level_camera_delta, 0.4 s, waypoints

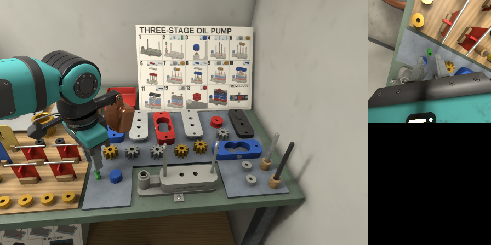R -195 442 389, 0 100 0, -74 0 68, 27. Camera 512, 3 63 78, 100 -5 0

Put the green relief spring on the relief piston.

R500529500
